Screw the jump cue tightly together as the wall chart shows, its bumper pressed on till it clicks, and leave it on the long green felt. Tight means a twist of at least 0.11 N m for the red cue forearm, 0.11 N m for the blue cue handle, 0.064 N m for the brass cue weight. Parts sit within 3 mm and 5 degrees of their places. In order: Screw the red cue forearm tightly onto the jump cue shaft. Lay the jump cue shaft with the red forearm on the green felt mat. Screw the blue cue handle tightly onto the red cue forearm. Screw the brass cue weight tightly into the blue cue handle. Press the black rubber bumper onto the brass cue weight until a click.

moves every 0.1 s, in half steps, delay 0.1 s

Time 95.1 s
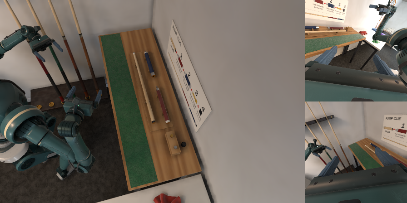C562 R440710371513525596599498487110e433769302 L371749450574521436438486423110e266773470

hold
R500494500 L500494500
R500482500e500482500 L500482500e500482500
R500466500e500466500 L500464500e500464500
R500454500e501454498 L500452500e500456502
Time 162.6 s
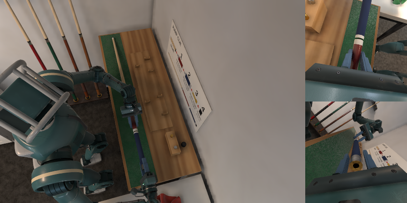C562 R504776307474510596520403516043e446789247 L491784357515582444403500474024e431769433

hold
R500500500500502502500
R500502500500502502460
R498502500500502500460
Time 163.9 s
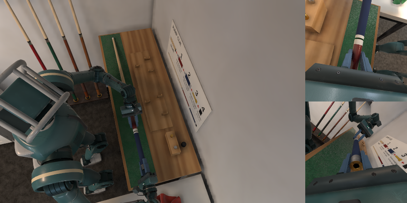C562 R504776307475510596562425524028e446788242 L491784357515582444403500474024e431769433

R498500500471514613500
R499500502472514615500e502486475
R500500502472512615500
R500500502472512615500
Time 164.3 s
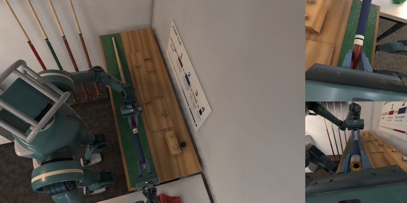C562 R504776307475510596597504525028e446784236 L491784357515582444403500475024e431769433

R498500500470512615500
R496500501470512615500
R496500501472512615500
R499500502472512615500e508476473 L502498500
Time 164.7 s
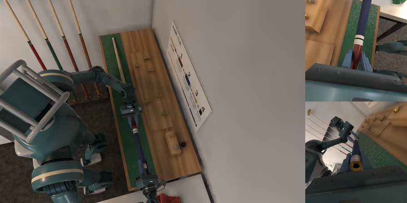C562 R504776307475510596559580507028e447778228 L491784357515582444403500475024e431768433

R499500502472512615500
R497500503472510615500
R496500501472510615500
R499500502470510615500
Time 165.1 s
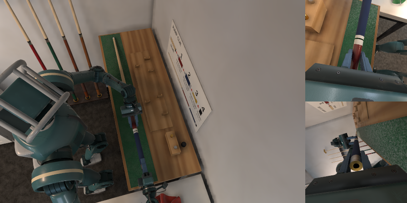C562 R504776307475510596477596484028e450771222 L491784357514582444403500475024e431768433

R499498502469512613500e513468478
R497500503469512613500
R497500503471510613500
R497500503472510608500
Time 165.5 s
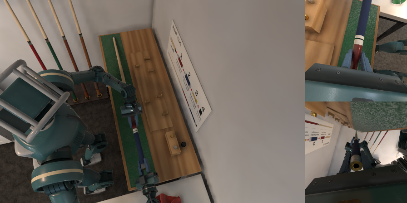C562 R504776307476510596412539474028e453764217 L491784357515582444403500475024e431768433

R499500502475508589500
R496500501483504564515
R496500501491502535505
hold
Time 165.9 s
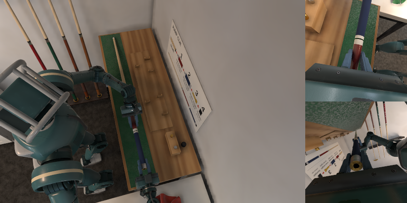C562 R504776308475510596405478478034e455759215 L491784357515582444403500475024e431768433

hold
R502500500502498491525
R502500500512494451500
R500498500524490409500
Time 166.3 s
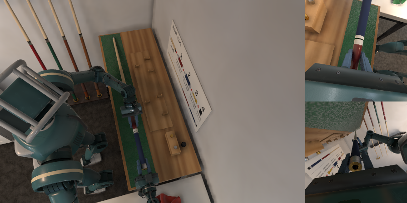C562 R504776308475510596404483477039e454761215 L491784356515582444403500475024e431768433

R500500500529488389500e482538519
R500500502530488385500
R500500502530488385500
R500498500530488385500
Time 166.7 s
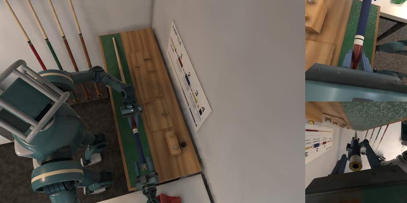C562 R504776308475510596427563474058e451768220 L491784356515582444403500475024e431768433

R500500498530488385500
R500500500529488387500
R500500500529488387500e488538534
R500500500531488387500
